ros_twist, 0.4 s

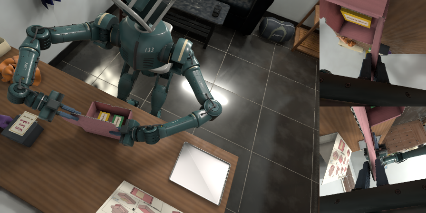R 542 -90 262, -16 85 -50, -99 -11 12, 13. L 509 41 145, 4 -87 -50, 99 10 -10, 8. Base. Camera 770 269 974, -49 -7 -87, -33 94 11

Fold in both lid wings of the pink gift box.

right_twist: {linear: {x: 0.007, y: -0.047, z: -0.005}, angular: {x: 0.00, y: 0.00, z: 0.01}}
right_gripper: {position: 0.019}
left_twist: {linear: {x: -0.001, y: 0.000, z: -0.001}, angular: {x: 0.00, y: 0.00, z: 0.00}}
left_gripper: {position: 0.000}
cmd_vel: {linear: {x: 0.000, y: 0.000}, angular: {z: 0.000}}
